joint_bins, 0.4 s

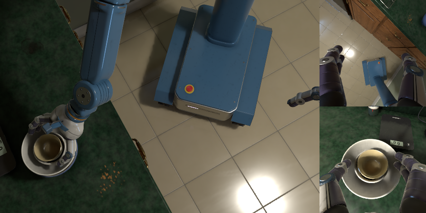R joints 128 9 77 99 28 1, 758 -405 110, 56 -48 -68, -57 -82 11, 97, tips 0 -58 145, 12 56 147, -12 57 146. L joints 172 7 94 9 -58 76, 571 212 341, 34 -24 -91, -18 -97 19, 126, tips 0 75 145, 12 -74 147, -12 -74 147. Torso joints 739. Camera 850 -65 1068, -28 -8 -96, -27 96 0

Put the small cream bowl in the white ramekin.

164 120 156 146 136 116 196 128 128 128 128 128 128 128 128 128 127 128 127 128 128 128 255 128 128 128 128 128 128 128 128 128 128
